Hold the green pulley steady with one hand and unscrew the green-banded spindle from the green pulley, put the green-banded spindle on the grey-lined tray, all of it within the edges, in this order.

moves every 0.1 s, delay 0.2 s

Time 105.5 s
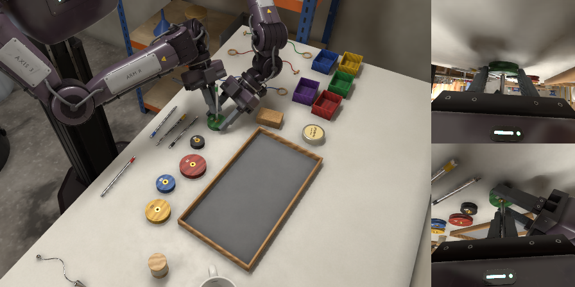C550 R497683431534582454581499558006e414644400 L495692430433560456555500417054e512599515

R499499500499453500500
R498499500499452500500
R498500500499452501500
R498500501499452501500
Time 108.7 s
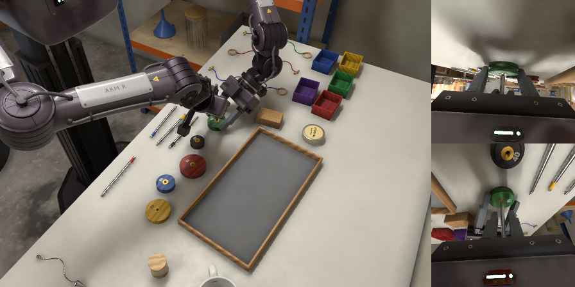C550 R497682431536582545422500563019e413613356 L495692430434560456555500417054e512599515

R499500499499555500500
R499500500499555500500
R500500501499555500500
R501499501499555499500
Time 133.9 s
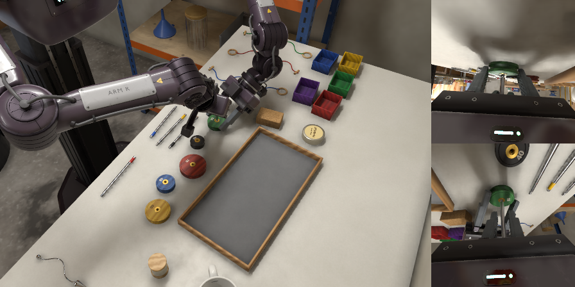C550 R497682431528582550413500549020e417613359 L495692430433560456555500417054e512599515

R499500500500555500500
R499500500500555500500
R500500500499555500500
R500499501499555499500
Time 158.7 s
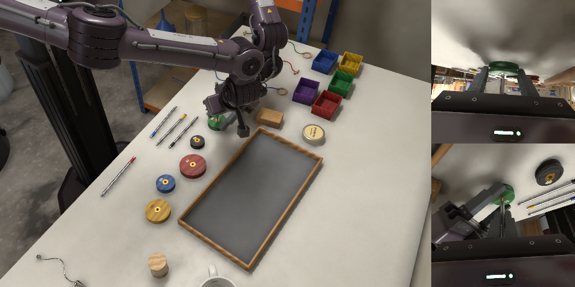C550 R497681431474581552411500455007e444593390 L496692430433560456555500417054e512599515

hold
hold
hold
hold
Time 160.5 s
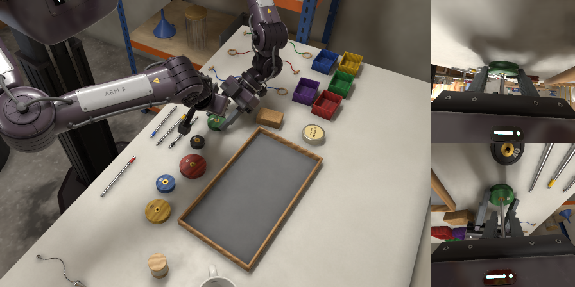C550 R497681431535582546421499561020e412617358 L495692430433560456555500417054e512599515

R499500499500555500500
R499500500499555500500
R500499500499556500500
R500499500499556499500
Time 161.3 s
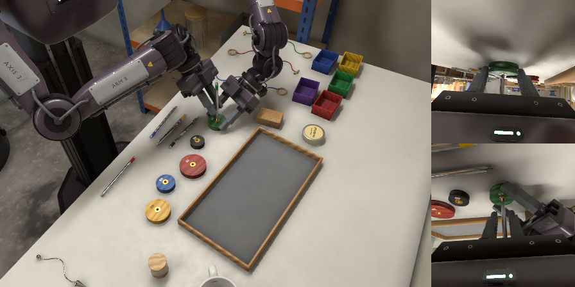C550 R497681431544583465563499578020e410643389 L495692430433560456555500417054e512599515

R498499500499510500500
hold
hold
R499500500500500500500
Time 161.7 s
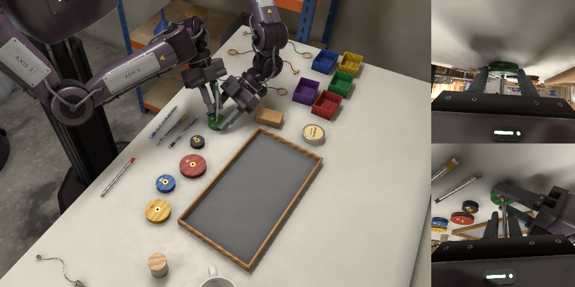C550 R497681431531582452584500554010e414644401 L495692430433560456555500417054e512599514

hold
R499500500500494500500
R499500500500483500500
R499499499499471500500
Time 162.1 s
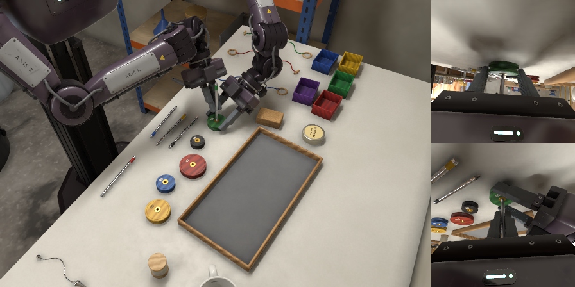C550 R497681431532582453583500555007e414643401 L495692430433560456555500417054e512599515

R499499499499460500500
R499499500500454500500
R499499500500452500500e502465438
R499500500500452500500
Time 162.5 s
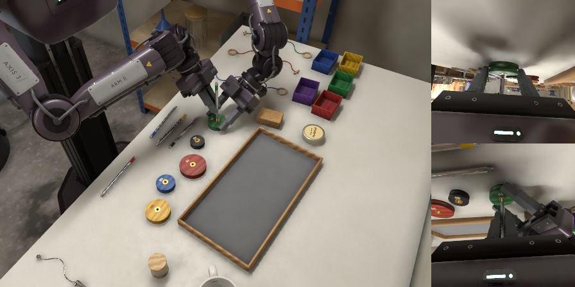C550 R497681431551582474546499589006e410643388 L495692430434560455556500417054e512599515

R498500500500452501500
R498500501500451500500
R498500501500451500500
R498500501500452500500
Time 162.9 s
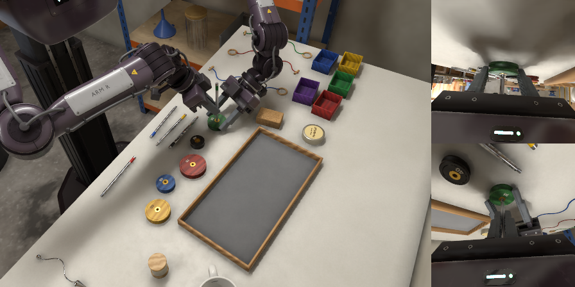C550 R497681431554582520465500594006e408623360 L495692430433560456556501417054e512599515

R498500501500452500500
R498500501500452500500e532473507
R498500501500452500500
R498500501499454500500
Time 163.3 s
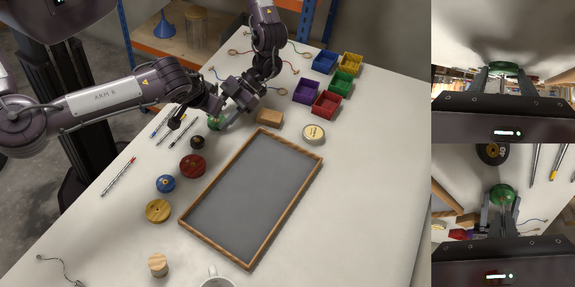C550 R497681431526582552411500545006e415613358 L495692430433560456556501417054e512599515

R497500501499457500500
R497501501499460500500
R497501501499466500500e543470559
R498500501499475500513
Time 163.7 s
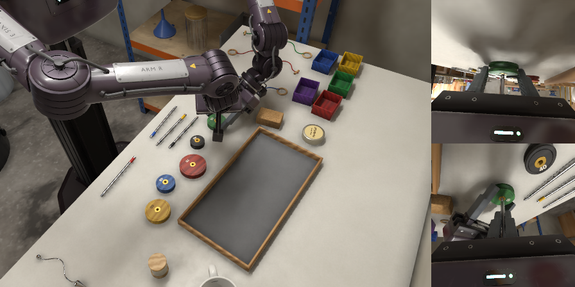C550 R497681431488581557402500479006e436599375 L495692430433560456555500417054e512599515

R498499500499486499500e517488535
R498499500499494499500
hold
hold
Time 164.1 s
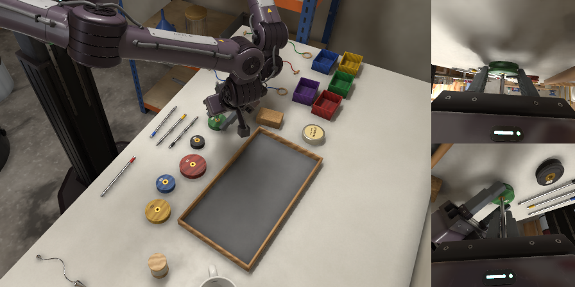C550 R497681431474581552411500455020e444593389 L496692430434560456556500417054e512599515

hold
hold
hold
hold
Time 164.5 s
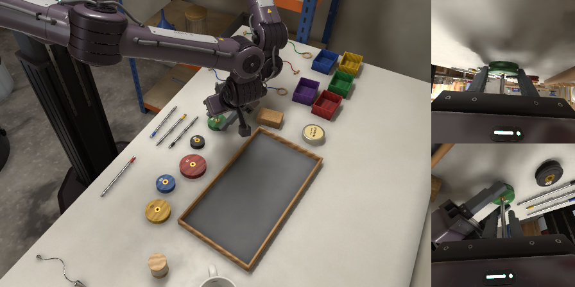C550 R497681431474582552411500455019e444592390 L495692430433560456555500417054e512599515

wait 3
R496501500500512501500
R496501500500525501500
R497500499500534500500
R498498499500541499500
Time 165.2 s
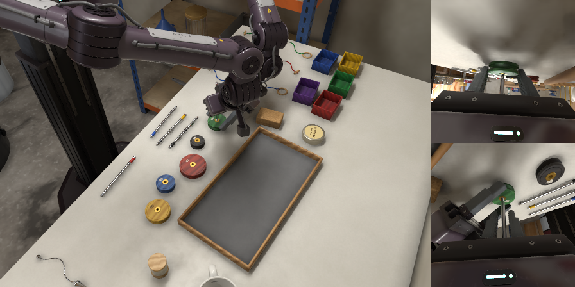C550 R497682432480582554406499467019e439597378 L496692430433560456555500417054e512599515

R499497500500545499500
R500498501500549500500
R500499501500552500500
R500499500500554500500
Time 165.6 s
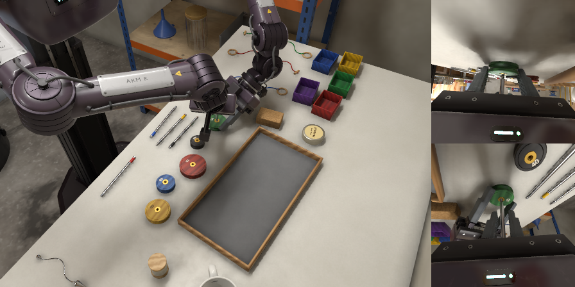C550 R497681431517582555405500530019e417612359 L495692430434560456555500417054e512599515

R499499500500555500500
R499500500500556500500
R499500500500555500500
R500500500499555500500
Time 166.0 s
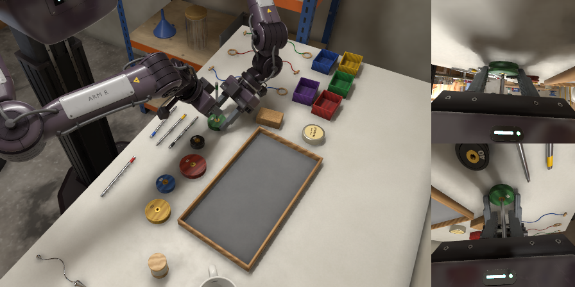C550 R497681431552582524459499591019e407625361 L495692430434560456555500417054e512599515

R500500501499555500500
R499500501499555500500
R498500501499551500500
R497499501499541500500
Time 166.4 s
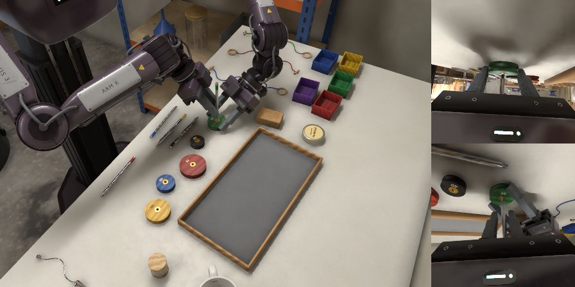C550 R497681431552582477542499591019e410642388 L495692430433560456555500417054e512599515

R498499500499528500480
R498500500499513500500
R499500501499503500500
hold
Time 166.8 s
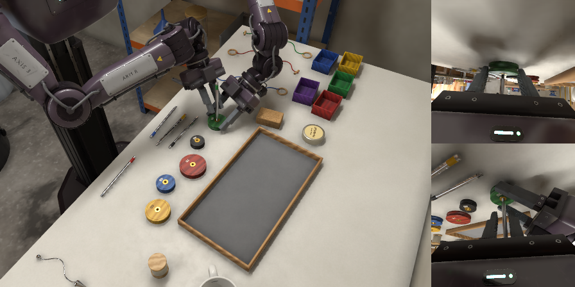C550 R497681431531582453584500555019e414643400 L495692430433560456555500417054e512599514

hold
R498499500
hold
hold
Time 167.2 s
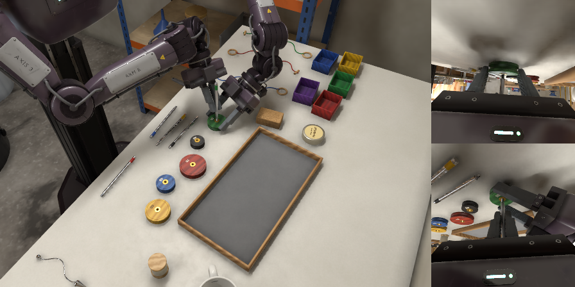C550 R497681431531582452584500554007e414643401 L495692430433560456555500417054e512599514

R499499500500496500500
R499499500500485500500
R499499500500473500500
R499499499500462500500
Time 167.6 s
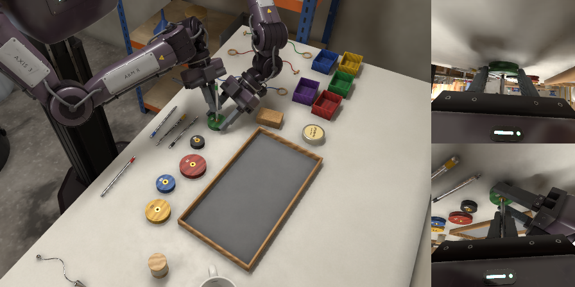C550 R497681431536582456578500563006e413643398 L495692430433560456555500417054e512599515

R499499499500455500500
R499499500500452500500e503467439
R499499500499452501500
R499499500500452501500
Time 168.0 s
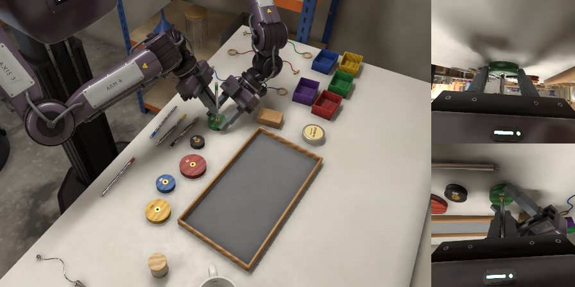C550 R497681431556582487523499597006e410636375 L495692430434560456556500417054e512599515

R499499501500452500500
R499499501500452499500
R499499501500451500500e507475487
R499499501500451500500
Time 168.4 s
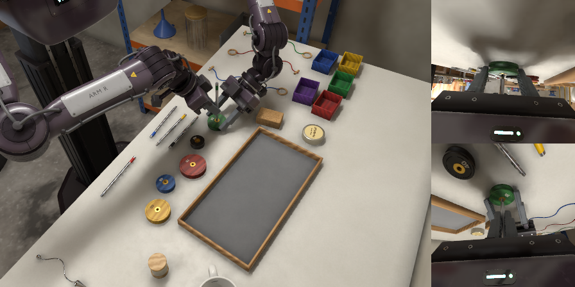C550 R497681431550582528450500587006e408621358 L495692430433560456556500417054e512599515

R499499501500452500500
R498499501500453500500
R498499501500453500500e546467527
R497498501500455500500
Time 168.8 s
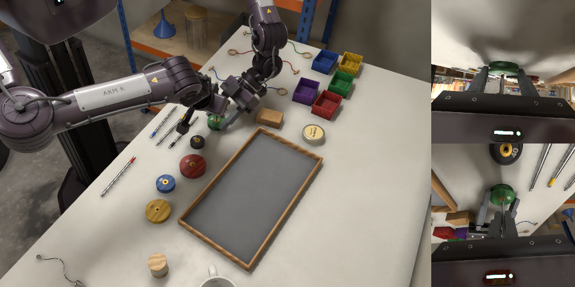C550 R497681431522582553408499538006e416613358 L495692430433560456556500417054e512599515

R497497501500458500500
R497497501500465500500
R498496501500473500500e531474559
R498496500500484499500e517484538
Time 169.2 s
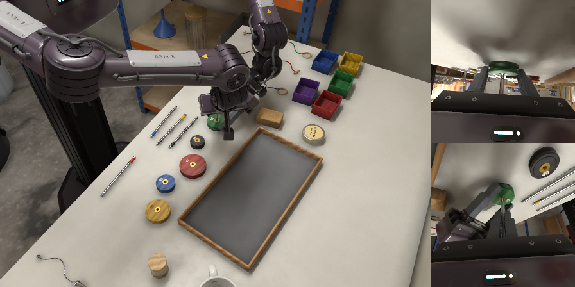C550 R497681431481582555405500468006e440596381 L495692430433560456555500417054e512599515

Re506496514
R496500499500500500500
hold
hold
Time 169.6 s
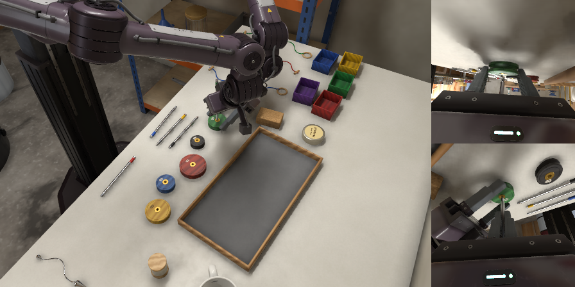C550 R497680431474582551411500455004e444592389 L495692430434560456555500417054e512599515

R498497502
R498494500 L499499501500500500523
R498491496499498499500
R500488491496496498500
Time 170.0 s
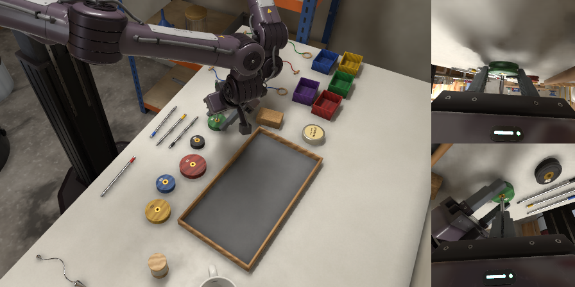C550 R497679431474582551411500455001e444591389 L496692430433560456555500417054e512599515

R504487482492492495500
R507487472488487492500
R512490460483481488500
R517494452480476483500
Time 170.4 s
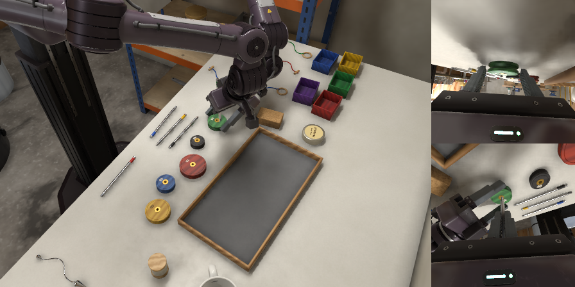C550 R500674423475589538417501444006e445584391 L495692430433560456555500417077e512599515

R519498450480472479500
R520501450481471476500 L499499500
R521504455484471472500 L500497501
R522507460487471470500 L503493503
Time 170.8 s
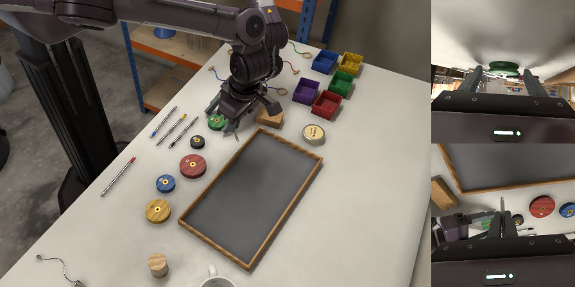C550 R509673401496600502447500415006e443572386 L496692430433560456555500417077e512599515

R521510466491471469500e474502454 L507487506
R520511473495470468500e467521447 L512483508
R517514477499470467500e459538445 L515479511
R515516479502471467500 L517475512
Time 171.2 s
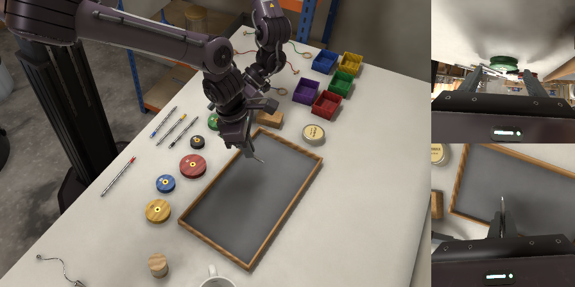C550 R520677386543590497491501400006e431572365 L499687433434560456556500417077e512596517

R512516482505474470500e458559468 L518473513
R509515486506478474500e468561483 L519473513
R504517488505484480500 L519473513
R502514495504489487500 L518474513
